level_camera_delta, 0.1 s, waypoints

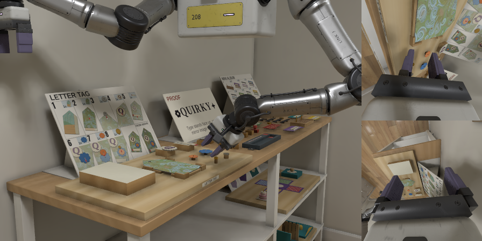R -447 -20 1013, 0 100 0, -82 0 57, 94. L 95 284 1140, -56 74 39, -60 -68 42, 34. Base. Camera 384, 0 17 99, 100 0 0

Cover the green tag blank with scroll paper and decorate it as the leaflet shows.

R500500500 L510500522492499488500 B500500500
